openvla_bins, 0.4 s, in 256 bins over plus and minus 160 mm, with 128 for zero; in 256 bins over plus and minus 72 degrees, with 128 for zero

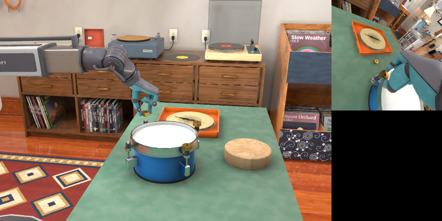R -70 2 1233, -1 94 35, 86 -17 48, 5, tips 15 28 122, 16 63 122, 7 33 70, -8 28 64, -17 31 56. Base. Camera 592, 0 -94 -35

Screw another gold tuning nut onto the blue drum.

128 135 131 128 128 128 0 128 128 128 128 128 128 128 128 128 128 128 128 128 128 128 128 128 128
